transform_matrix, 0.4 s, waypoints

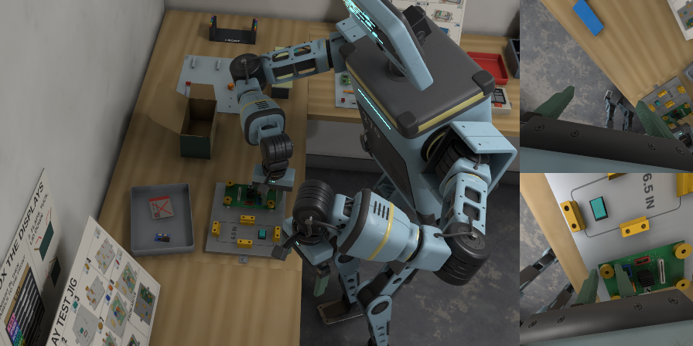R 394 -50 51, 0 0 -100, 86 -51 0, 30. L 512 361 306, 0 0 -100, 17 -98 0, 110. Base. Camera 958 1077 1430, -30 -64 -71, -93 38 5
right matrix: 0.505 0.863 -0.001 0.394 0.863 -0.505 -0.002 -0.050 -0.003 0.000 -1.000 0.051; gripper: 0.030
left matrix: 0.985 0.173 -0.002 0.512 0.173 -0.985 -0.004 0.361 -0.002 0.003 -1.000 0.306; gripper: 0.110
base: 0.000 0.000 0.000

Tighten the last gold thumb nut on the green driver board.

right matrix: -0.334 0.943 0.001 0.395 0.943 0.334 -0.001 -0.050 -0.002 0.001 -1.000 0.051
left matrix: 0.985 0.173 -0.002 0.512 0.173 -0.985 -0.004 0.361 -0.002 0.004 -1.000 0.306
